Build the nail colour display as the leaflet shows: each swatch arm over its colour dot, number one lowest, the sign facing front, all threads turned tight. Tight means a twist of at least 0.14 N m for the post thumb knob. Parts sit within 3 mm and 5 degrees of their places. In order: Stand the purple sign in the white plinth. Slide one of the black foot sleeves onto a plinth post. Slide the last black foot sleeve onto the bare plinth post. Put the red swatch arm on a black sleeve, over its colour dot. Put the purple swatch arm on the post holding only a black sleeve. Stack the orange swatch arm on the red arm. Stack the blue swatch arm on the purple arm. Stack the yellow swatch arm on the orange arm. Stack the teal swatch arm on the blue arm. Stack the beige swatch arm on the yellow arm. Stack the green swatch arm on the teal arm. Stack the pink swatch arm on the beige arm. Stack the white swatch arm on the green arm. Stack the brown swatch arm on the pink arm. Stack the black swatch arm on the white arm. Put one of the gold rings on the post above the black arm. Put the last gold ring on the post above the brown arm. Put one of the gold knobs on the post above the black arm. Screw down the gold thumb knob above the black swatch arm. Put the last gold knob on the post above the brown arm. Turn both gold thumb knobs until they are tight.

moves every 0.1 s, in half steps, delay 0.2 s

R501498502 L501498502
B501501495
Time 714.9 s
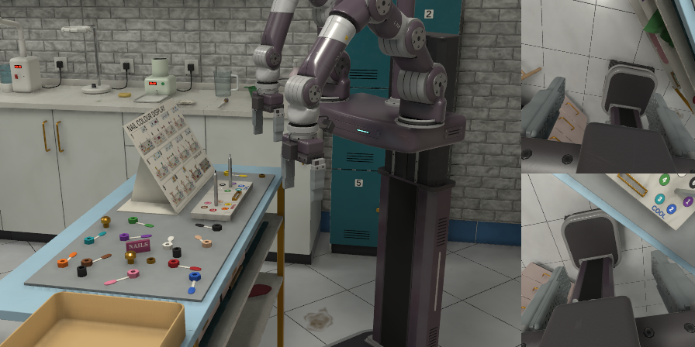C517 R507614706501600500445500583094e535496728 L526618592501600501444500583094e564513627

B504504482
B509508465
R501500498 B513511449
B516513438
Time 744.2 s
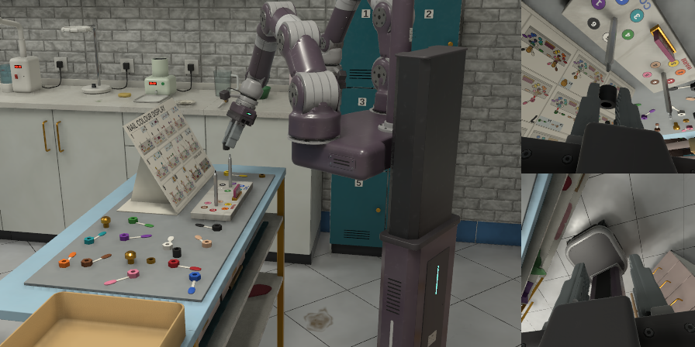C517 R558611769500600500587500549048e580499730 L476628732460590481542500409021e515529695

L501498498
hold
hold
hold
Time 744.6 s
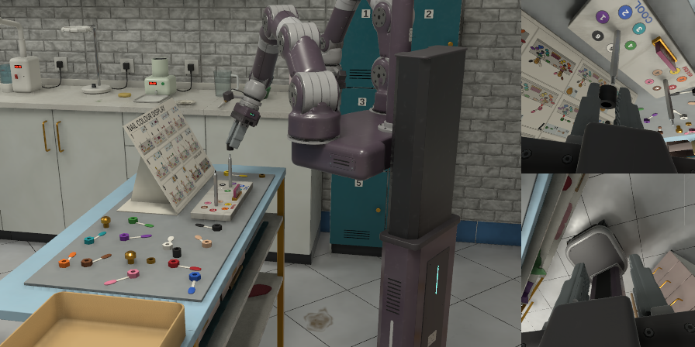C517 R558611769500600500587500549048e580499730 L478629733460590481541500409021e516530695

L499500496
L497500495
hold
L499498496
hold
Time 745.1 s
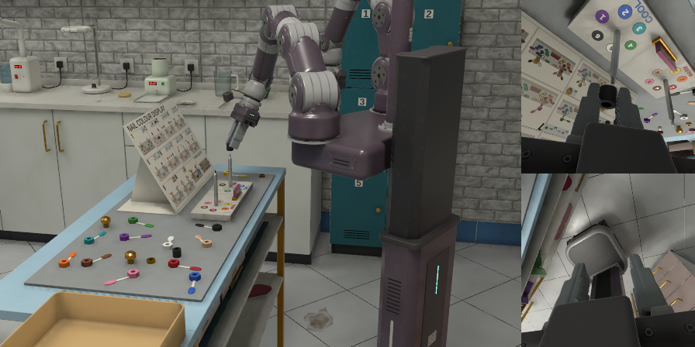C517 R558611769500600500587500549048e580499730 L477629733460590481541500409021e516530695

hold
L500504492
L502510488
L502516488
L502518492
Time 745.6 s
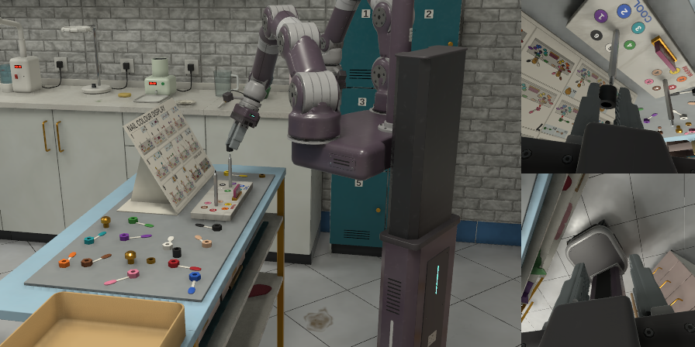C517 R558611769500600500587500549048e580499730 L477630732460590481541500409021e515530695

L502522494
L501526498
L499536498
L499548498
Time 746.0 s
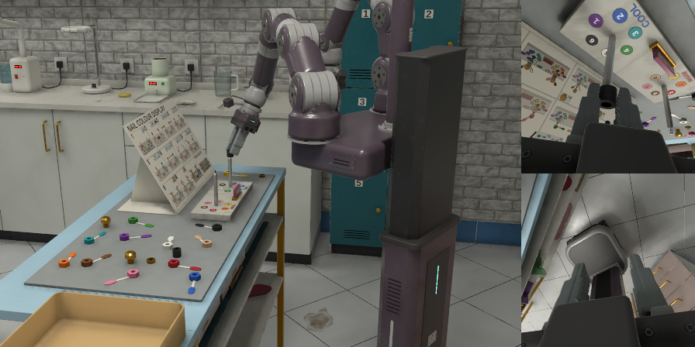C517 R558611769500600500587500549048e580499730 L478635731460590481541499409021e515533696

L499560496
L501570496
L501572496
L501566496
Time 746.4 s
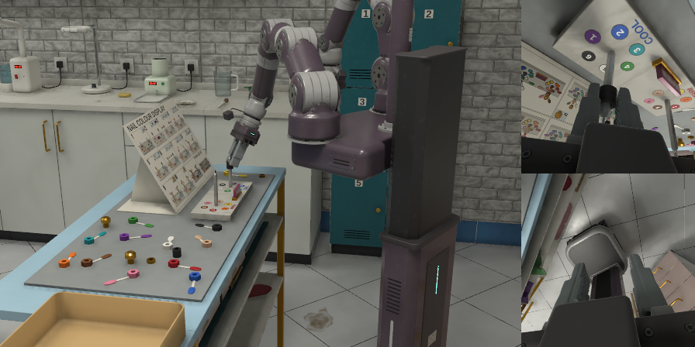C517 R558611769500600500587500549048e580499730 L477648731460590481541499409021e514542700

L501550496
L501534496
L501516496
L501506496
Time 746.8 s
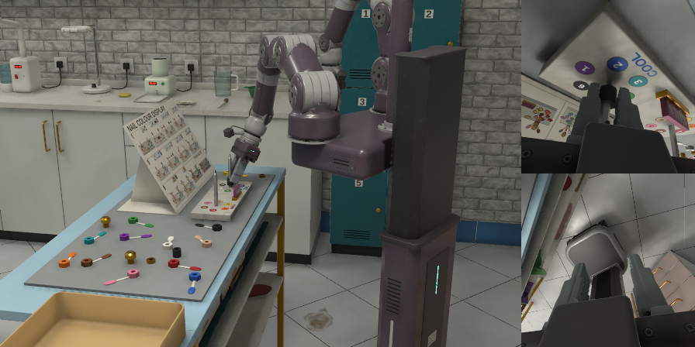C517 R558611769500600500587500549048e580499730 L477659731460590481541500409020e513551702

hold
hold
L501498498
hold
hold
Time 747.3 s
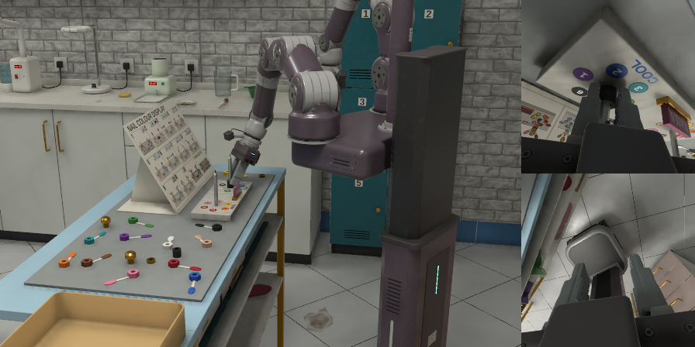C517 R558611769500600500587500549048e580499730 L477660731460590481541500409020e513552702

hold
L499498498500500500513
hold
hold
L501498496
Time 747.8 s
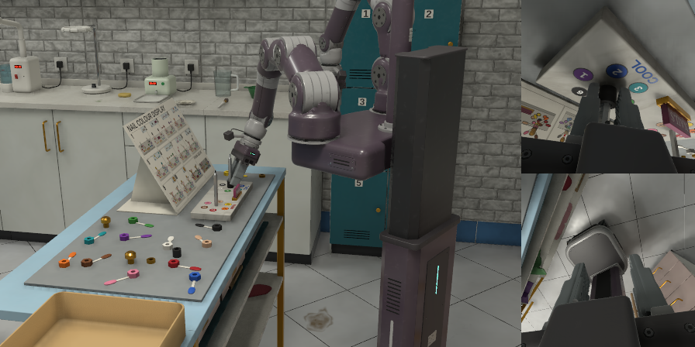C517 R558611769500600500587500549048e580499730 L477660731460590481541499409033e513552702

L501488496
L501466496
L501438498
L501408496
